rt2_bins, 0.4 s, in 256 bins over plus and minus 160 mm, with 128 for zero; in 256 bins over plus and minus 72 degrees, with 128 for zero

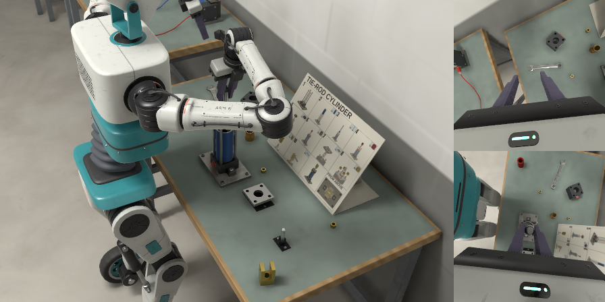R 344 -59 312, 0 34 -94, 100 1 0, 24. L 465 368 309, 33 10 -94, -17 -97 -16, 60. Base. Camera -292 -1310 1278, 35 68 -65, 89 -45 1

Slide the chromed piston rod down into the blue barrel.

0 127 128 95 128 128 128 255 128 128 128 128 128 128 135 128 128 128
